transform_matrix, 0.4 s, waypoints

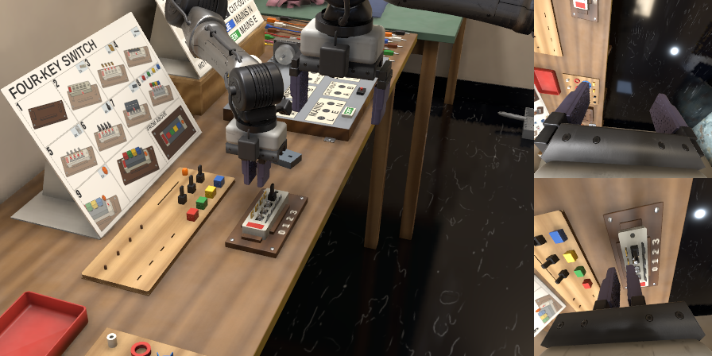R 296 -224 888, 0 0 -100, 0 100 0, 14. L 477 -39 1141, 0 0 -100, 0 100 0, 94. Base. Camera 1263 150 1528, -80 -29 -53, -35 94 0
right matrix: -1.000 -0.005 -0.002 0.296 -0.005 1.000 0.000 -0.224 0.002 0.000 -1.000 0.888; gripper: 0.014
left matrix: -1.000 -0.001 0.000 0.477 -0.001 1.000 0.001 -0.039 0.000 0.001 -1.000 1.141; gripper: 0.094
base: 0.000 0.000 0.000

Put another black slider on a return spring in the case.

right matrix: -1.000 -0.003 -0.003 0.330 -0.003 1.000 -0.002 -0.365 0.003 -0.002 -1.000 0.878
left matrix: -1.000 -0.001 0.000 0.477 -0.001 1.000 0.000 -0.039 0.000 0.000 -1.000 1.141
